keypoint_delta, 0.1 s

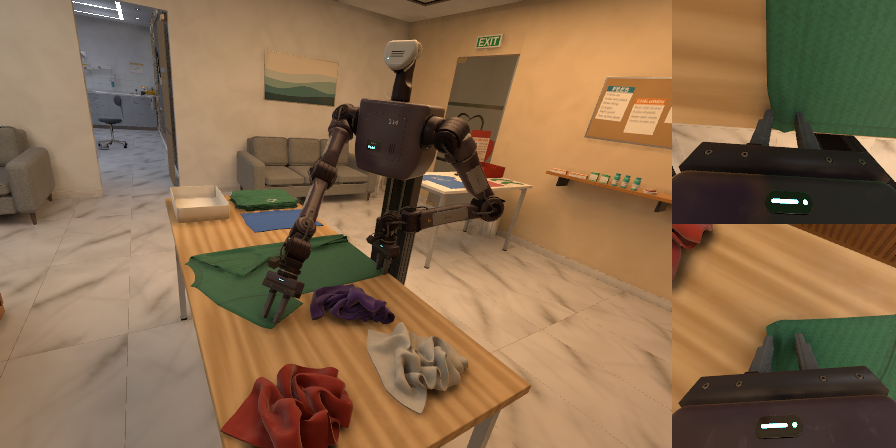R -125 605 771, -26 81 -52, -89 0 45, 30. L 247 609 1122, -1 100 0, -50 -1 87, 30. Base. Camera 1423, 4 36 93, 99 -11 0

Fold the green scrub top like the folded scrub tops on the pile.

R497503503494501503506501497 L499503503505501492498500504 B500500500
